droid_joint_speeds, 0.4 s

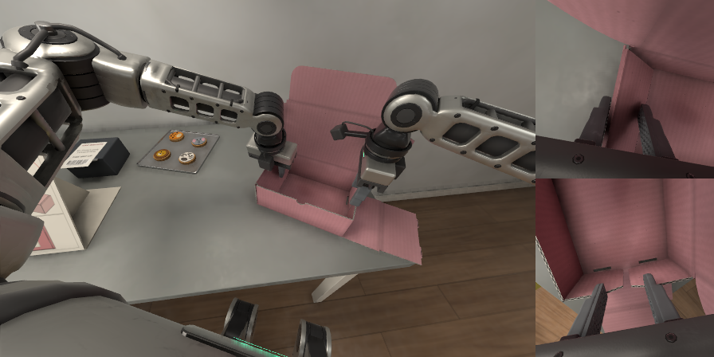R joints 81 35 -80 106 84 -96 -12, 421 -116 90, 2 0 -100, 99 -14 2, 45. L joints 100 30 -110 105 78 -67 68, 473 94 58, 28 -3 -96, -17 -98 -2, 34. Torso joints 328. Base. Head 15 48. Camera 115 20 421, 65 17 -74, 25 -97 0

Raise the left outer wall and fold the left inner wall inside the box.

[0.00, 0.00, 0.00, 0.00, 0.00, 0.00, 0.00, 0.58, -0.11, 0.10, -0.10, 0.08, -0.45, 0.20, 0.17, 0.80, 0.000, 0.000, 0.000, 0.000, 0.00, 0.00]
